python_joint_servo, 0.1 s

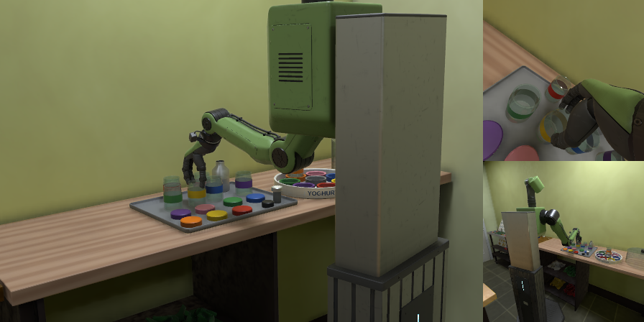R joints 33 7 75 -72 9, 663 -227 79, 0 0 -100, 98 -19 0, 48, tips 15 14 125, 24 77 125, 6 78 126, -10 40 66. Torso joints 796. Base. Camera -599 920 496, 67 -72 -21, -74 -68 -3
arm.servo_j([0.577, 0.118, 1.311, -1.249, 0.162])
arm.gripper.move(0.048)
arm.move_thumb(0.015, 0.014, 0.125)
arm.move_index(0.024, 0.077, 0.125)
arm.move_middle(0.006, 0.078, 0.126)
arm.move_ring(-0.010, 0.040, 0.066)
torso.move(0.796)
base.move(0.000, 0.000, 0.000)

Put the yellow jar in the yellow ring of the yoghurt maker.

arm.gripper.move(0.032)
arm.move_thumb(0.015, 0.014, 0.124)
arm.move_index(0.023, 0.077, 0.125)
arm.move_middle(0.006, 0.077, 0.126)
